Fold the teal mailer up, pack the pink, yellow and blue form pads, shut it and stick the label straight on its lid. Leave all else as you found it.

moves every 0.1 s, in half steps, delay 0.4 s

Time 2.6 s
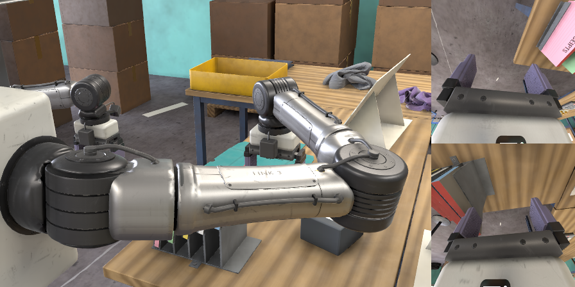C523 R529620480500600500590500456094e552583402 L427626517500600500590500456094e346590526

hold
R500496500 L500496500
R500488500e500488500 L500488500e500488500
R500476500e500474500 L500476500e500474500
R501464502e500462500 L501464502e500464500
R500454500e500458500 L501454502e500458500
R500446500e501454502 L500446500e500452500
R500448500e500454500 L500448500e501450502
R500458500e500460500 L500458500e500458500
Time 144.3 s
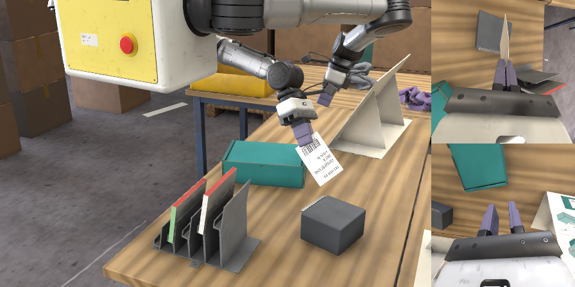C523 R579620600465594503524506597022e595540526 L554619524523579444430474434000e483567602

L483492557549564476500
L483494560550564478500
L484496562553566481500
L486498561553564486500e512434497
L486502561554564490500e513432491
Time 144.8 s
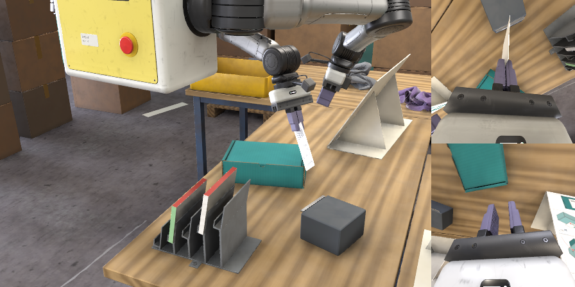C523 R579620600465594503524506597022e595540526 L550615538521593469403517483000e486550607

L484506562556562493500e505466497
L485508563557560495500e496496505
L484512562558560499500e489516512
L487514559557558502500e493518507
L488516554559554505500e493532505
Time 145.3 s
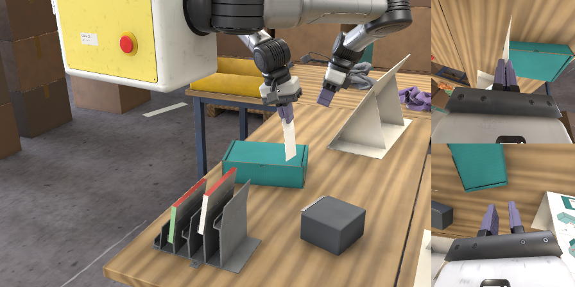C523 R579619600465594503524506597022e595540526 L546615554526597502416522550000e488533608

L489520551561550507500e491552504
L488522547560546510500e493550500
L490526546559542513500e493550497
L492528542562538516500e494556492
L492532534561534519500e495564486
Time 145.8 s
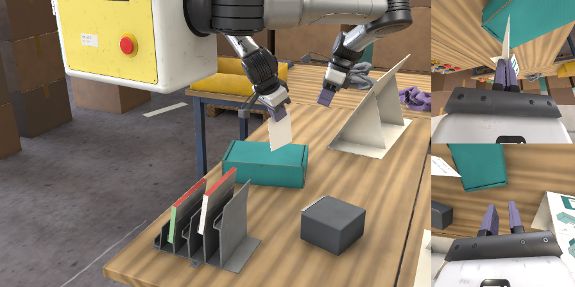C523 R579620601465594503524505597022e595540526 L543619570535586536455482587000e486536610

L495532528560530520500e495566482
L496534522557526519500e494568477
L498536518555522521500e494570473
L500530510543514517500e493558476
L499516503520506508500
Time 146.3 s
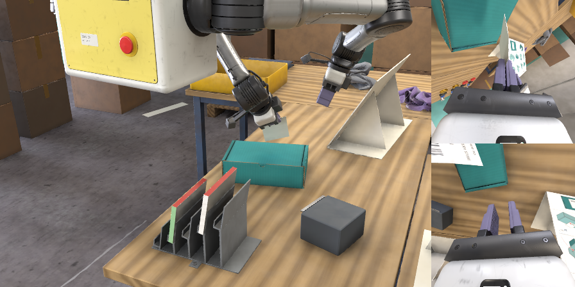C523 R579620601465594503524506597022e595540526 L540626581543564564492432573000e484550609

hold
L499500503500500500500
hold
L499508498e494512499
L500522500e484532498
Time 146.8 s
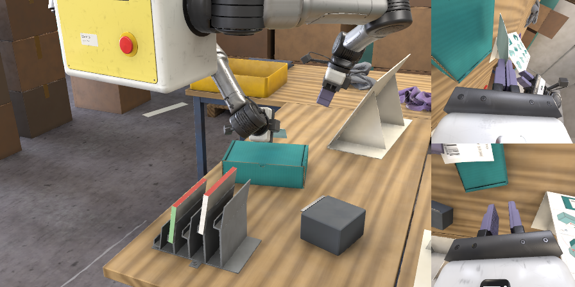C523 R579620600465594503524506597022e595540526 L540633584545545577511411545000e482565604

L498534501e476546497
L497536499e474548494
L498532497e477542491
L499530496e482536488
L499530491e484536487
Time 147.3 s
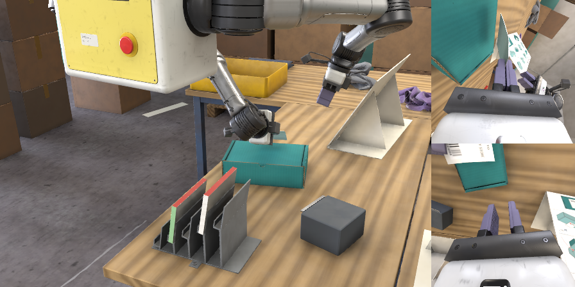C523 R579620600465594503524506597022e595540526 L540636584545545577511411545000e481568604

L497530488e486536483
L495532486e485536481
L495530486e482536481
L497528488e483532482
L499522491e491522487
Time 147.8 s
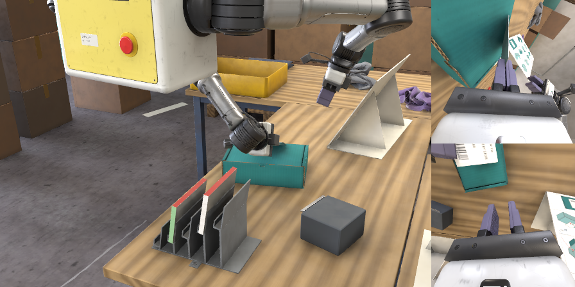C523 R579620601465594503524505597022e595540526 L539644583545545577511411545000e475579601

L499514496
hold
hold
hold
hold
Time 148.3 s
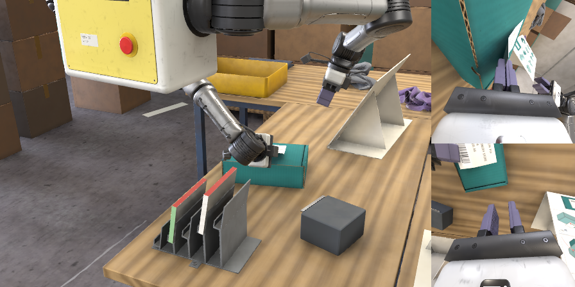C523 R579620601465594503524506597022e595540526 L539651580545545577511411545000e472587596

L501500497500500500509
hold
hold
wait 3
L499500498
L493498490
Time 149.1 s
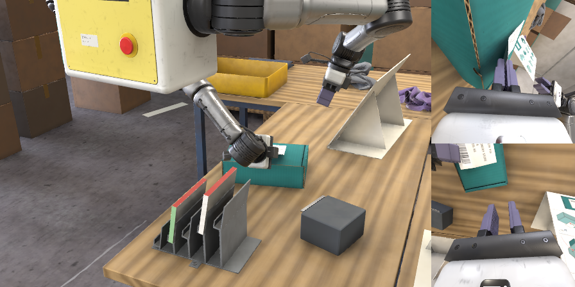C523 R579620601465594503524505597022e595540526 L539652580545544578511411545006e472588596

L487498477
L484498472
L485494474498500501500
L490476490495500503500
L500460510490500510500
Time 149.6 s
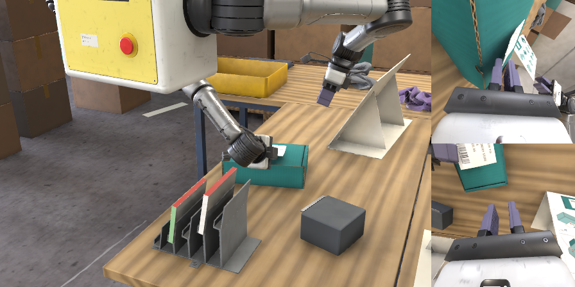C523 R579620601465594503524505597022e595540526 L538651578545544577511411545009e472588596

L512468543479500519500
L520490569469500526500
L524502581464500532500
L525506580464500532500
L524520578473500524500
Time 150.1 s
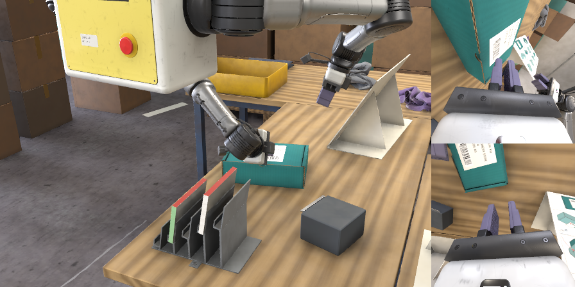C523 R579620600465594503524506597022e595540526 L535646576543551574515415550009e471586598

L520534571481500515500
L510540544
L504534517
L500520500
L499504498
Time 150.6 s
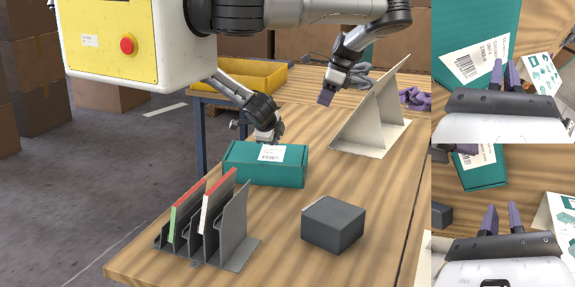C523 R579620601465594503524505597022e595540526 L542648596526579556533438571009e468577610

L498492494
L495480486
L491482465
L488496447
L491516455
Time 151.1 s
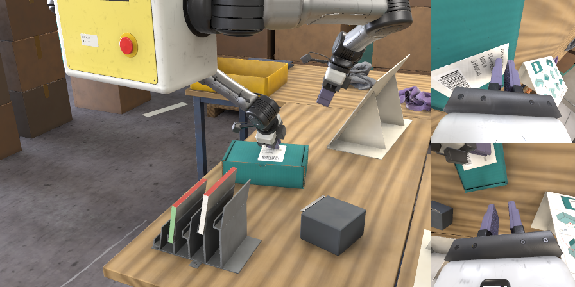C523 R579620601465594503524505597022e595540526 L543653600525580554535440573008e467578609

L495526479
L499518498
L500504500
L499490496
L497480488
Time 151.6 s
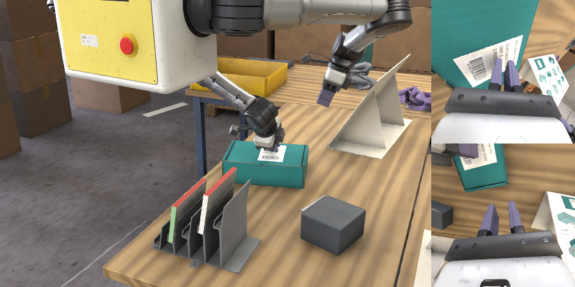C523 R579620600465594503524506597022e595540526 L541653591525580554535440572009e468579608

L492482467
L488496447
L491514455
L495526482
L497520499
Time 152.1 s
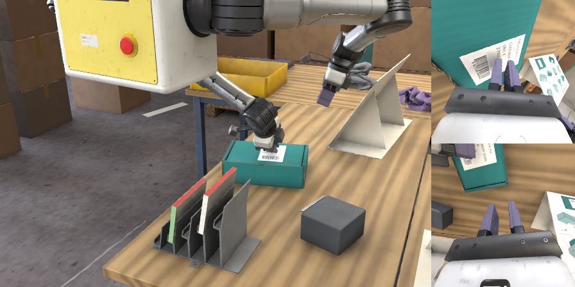C523 R579620600465594503524506597022e595540526 L540651589525580554534440572009e468580608

hold
hold
hold
L500460500498500501540
L495420503498500501540
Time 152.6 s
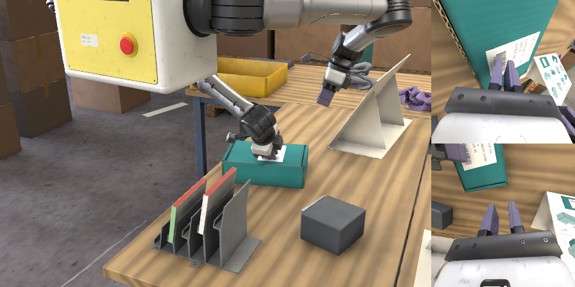C523 R579620601465594503524505597022e595540526 L538654582525580554534440572008e469582604

L472414516500502500540
L444438531500502500540
L422460539500500500540
L417472542500498500540
L417480542500500500535e424486552
L416484543
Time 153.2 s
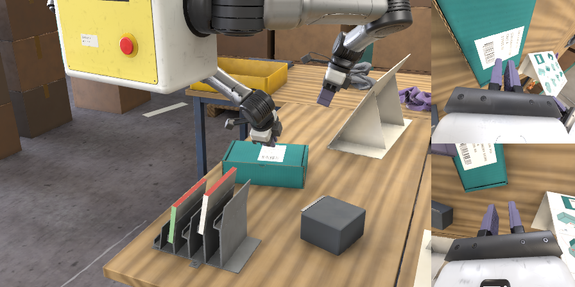C523 R579620600465594503524505597022e595540526 L536642583525580554535441572009e468576610

L414488541
L414488541
L416488543
L421488540
L451494524
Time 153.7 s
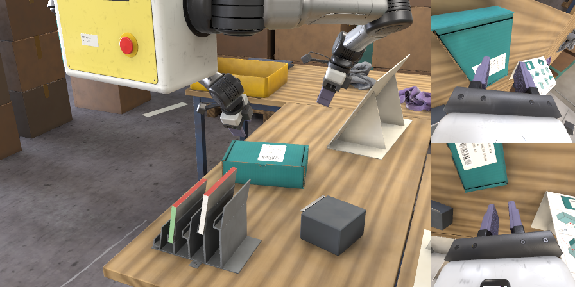C523 R579620600465594503524505597022e595540526 L515634594526581553535441572052e450571625

L484498508
hold
hold
hold
hold
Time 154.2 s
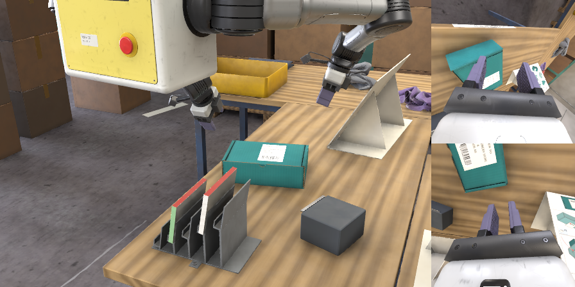C523 R579620601465594503524505597022e595540526 L495631603526581553535441572060e431565634

hold
hold
hold
hold
hold
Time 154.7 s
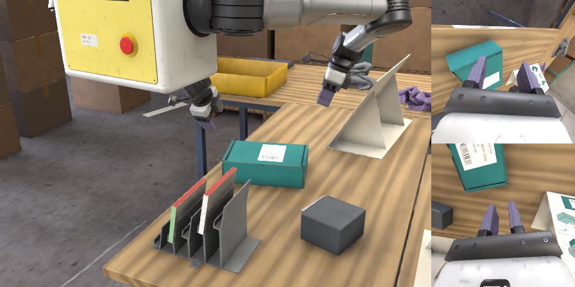C523 R579620600465594503524506597022e595540526 L495631603525581554535441572060e431565634

hold
hold
hold
hold
hold
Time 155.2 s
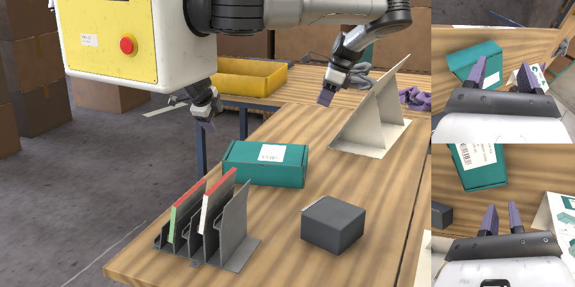C523 R579620600465594503524506597022e595540526 L495631603525581554535441572060e431565634

hold
hold
hold
hold
hold
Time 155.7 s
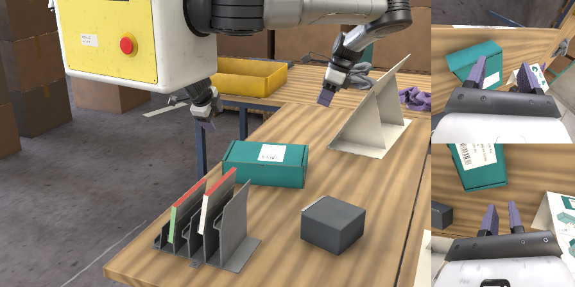C523 R579620600465594503524506597022e595540526 L495631603525581554535441572060e431565634

done
